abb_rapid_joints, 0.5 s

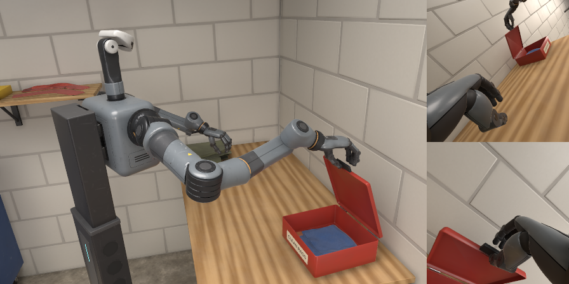R joints -22 76 17 108 27 -46 61, 543 -613 343, 37 -23 -90, 76 -48 43, 20, tips 17 29 123, 25 65 125, 6 65 124, -14 65 121. L joints 55 61 -79 93 -44 17 113, 570 42 185, 16 -31 -94, -44 83 -35, 25, tips 17 -26 123, 25 -67 124, 6 -67 124, -14 -67 121. Torso joints 748. Base. Camera -415 -1124 844, 58 73 -37, 77 -64 -6
T_ROB_R: MoveAbsJ [-21.8,76.5,17.3,107.5,27.3,-46.1,60.6], vmax, fine, tool0;
T_ROB_R: g_MoveTo 20.0;
T_ROB_R: Set_thumb [17.2,28.6,123.4];
T_ROB_R: Set_index [25.1,65.1,124.9];
T_ROB_R: Set_middle [5.6,65.2,124.3];
T_ROB_R: Set_ring [-14.2,65.3,120.8];
T_ROB_L: MoveAbsJ [54.9,61.3,-78.7,92.6,-44.0,17.1,112.6], vmax, fine, tool0;
T_ROB_L: g_MoveTo 24.6;
T_ROB_L: Set_thumb [17.4,-26.1,123.3];
T_ROB_L: Set_index [25.4,-67.3,124.4];
T_ROB_L: Set_middle [5.6,-67.2,124.4];
T_ROB_L: Set_ring [-14.4,-67.3,121.3];
Set_torso [747.8];
Set_base [0.0,0.0,0.0];

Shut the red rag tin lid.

T_ROB_R: MoveAbsJ [-32.3,63.7,22.4,117.4,12.0,-43.1,63.1], vmax, fine, tool0;
T_ROB_R: Set_thumb [17.3,28.7,123.4];
T_ROB_R: Set_index [24.9,65.2,124.9];
T_ROB_R: Set_ring [-13.9,65.2,120.7];
T_ROB_L: MoveAbsJ [55.1,61.1,-78.8,92.4,-44.0,17.1,112.8], vmax, fine, tool0;
T_ROB_L: g_MoveTo 24.9;
T_ROB_L: Set_thumb [17.2,-25.7,123.6];
T_ROB_L: Set_index [25.1,-67.9,124.5];
T_ROB_L: Set_middle [5.6,-67.0,124.3];
T_ROB_L: Set_ring [-14.8,-67.3,121.3];
